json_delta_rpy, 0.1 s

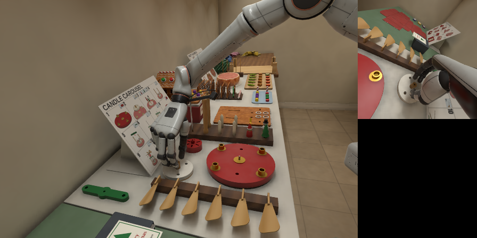R 664 -232 55, 2 4 -100, 55 84 4, 34, tips 21 39 176, 34 94 178, 9 94 178, -14 57 93, -31 55 85. Base. Camera 624 395 485, 3 -91 -41, -100 1 -10

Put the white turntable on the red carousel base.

{"arm": {"position": {"x": -0.5, "y": -0.6, "z": -3.3}}}
